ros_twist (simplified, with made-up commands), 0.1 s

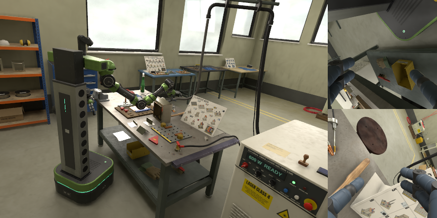R 655 -679 971, 72 -44 -54, 21 -60 77, 58, tips 0 -39 145, 12 37 146, -12 37 146. L 251 97 743, -31 -66 -69, 68 35 -64, 89, tips 0 54 145, 12 -53 147, -12 -53 147. Base. Camera -1273 -1316 1617, 86 35 -36, 41 -91 10

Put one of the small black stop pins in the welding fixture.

right_twist: {linear: {x: 0.126, y: 0.178, z: -0.008}, angular: {x: -0.60, y: 0.13, z: 1.22}}
right_gripper: {position: 0.059}
right_thumb: {thumb_x: 0.000, thumb_y: 0.000, thumb_z: 0.000}
right_index: {index_x: 0.000, index_y: 0.000, index_z: 0.000}
right_middle: {middle_x: 0.000, middle_y: 0.000, middle_z: 0.000}
left_twist: {linear: {x: 0.000, y: 0.000, z: 0.000}, angular: {x: 0.00, y: 0.00, z: 0.00}}
left_gripper: {position: 0.089}
left_thumb: {thumb_x: 0.000, thumb_y: 0.000, thumb_z: 0.000}
left_index: {index_x: 0.000, index_y: 0.000, index_z: 0.000}
left_middle: {middle_x: 0.000, middle_y: 0.000, middle_z: 0.000}
cmd_vel: {linear: {x: 0.000, y: 0.000}, angular: {z: 0.00}}
